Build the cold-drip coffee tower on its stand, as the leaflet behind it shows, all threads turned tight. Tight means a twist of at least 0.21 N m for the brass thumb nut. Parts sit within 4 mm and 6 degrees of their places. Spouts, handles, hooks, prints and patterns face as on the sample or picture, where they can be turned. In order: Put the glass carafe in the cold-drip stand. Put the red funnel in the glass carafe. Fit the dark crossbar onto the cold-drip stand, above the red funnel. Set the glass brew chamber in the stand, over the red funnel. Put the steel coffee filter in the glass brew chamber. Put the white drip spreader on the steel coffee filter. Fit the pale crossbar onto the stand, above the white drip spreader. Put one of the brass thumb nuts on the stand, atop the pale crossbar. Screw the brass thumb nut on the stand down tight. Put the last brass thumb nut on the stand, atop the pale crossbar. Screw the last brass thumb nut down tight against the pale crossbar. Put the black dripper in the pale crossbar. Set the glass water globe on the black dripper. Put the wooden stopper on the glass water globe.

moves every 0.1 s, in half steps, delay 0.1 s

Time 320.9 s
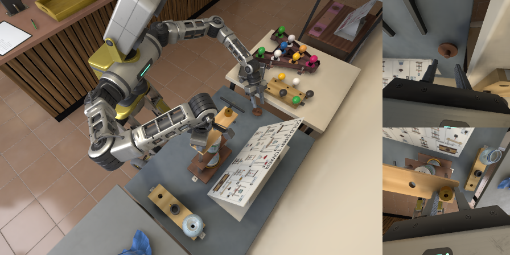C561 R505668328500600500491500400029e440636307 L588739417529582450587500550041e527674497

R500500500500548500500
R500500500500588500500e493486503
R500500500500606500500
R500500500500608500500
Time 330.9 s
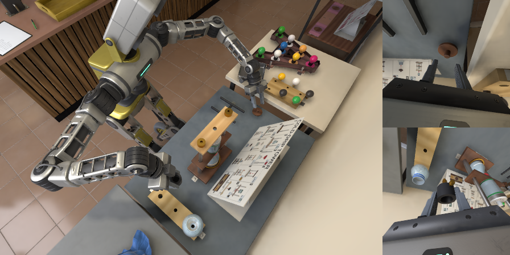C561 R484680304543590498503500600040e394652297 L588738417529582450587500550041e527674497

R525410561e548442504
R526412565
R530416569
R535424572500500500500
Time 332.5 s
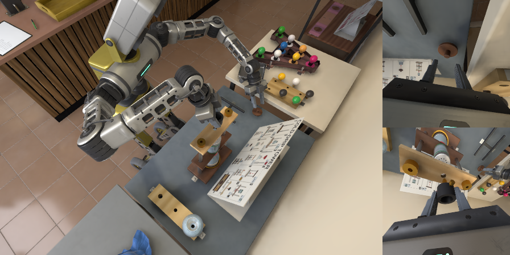C561 R519655344543591499503500600040e436626311 L588738417529582450587500550041e527674497

R498502500
R498506500
R498508498500498500500
R498510498
R500510498500498500500
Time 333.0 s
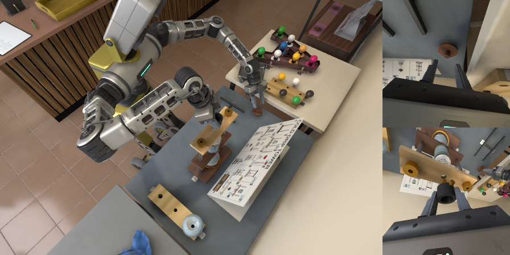C561 R519656344543591499503500600040e436627310 L588738417529582450587500550041e527674497

R500510500
R500510500
R500510500
R500510500
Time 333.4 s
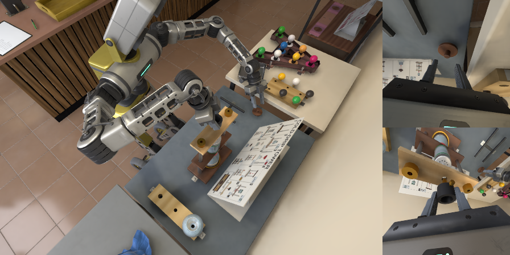C561 R519658344543591499502500600040e435628309 L588738417529582450587500550041e527674497

R500510500
R500510500
R500512500
R500512500e496498499
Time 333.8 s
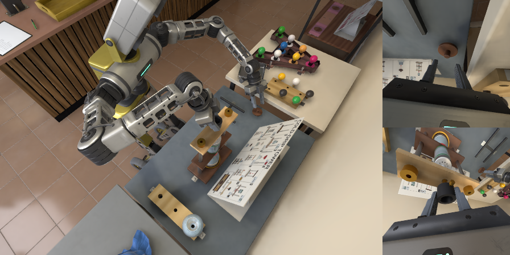C561 R519661344543590499502500600040e435629309 L588738417529582450587500550041e527674497

R498510500
R498508500
R500510500
R502512500
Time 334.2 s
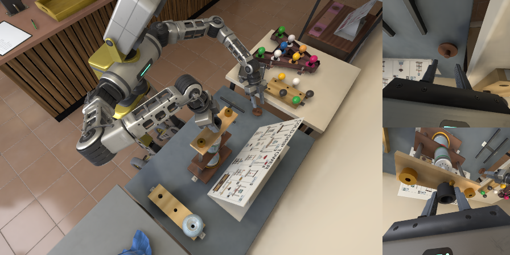C561 R519663344543590499502500600040e435629308 L588738417529582450587500550041e527674497

R500510500
R500510500
R500510500
R500510500
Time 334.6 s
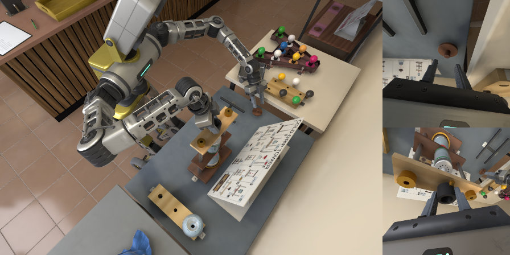C561 R519665344543591499502500600040e435630308 L588738417529582450587500550041e527674497

R500510500
R500508500
hold
hold
R500502500500500502515
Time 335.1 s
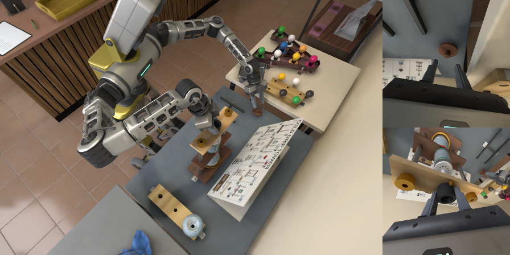C561 R519667344543590499502500600040e435630308 L588738417529582450587500550041e527674497

hold
hold
hold
R496494499
R492484501
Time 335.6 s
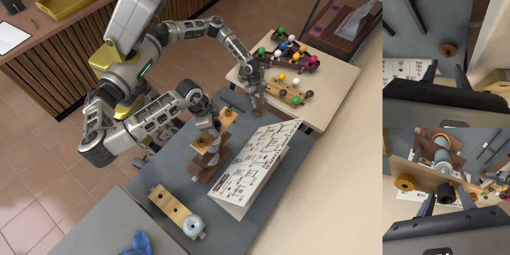C561 R519667344542591499502500600055e435630308 L588738417529582450587500550041e527674497

R482466497
R469448491
R452448472500500498504
R438462446500502498500e433504477
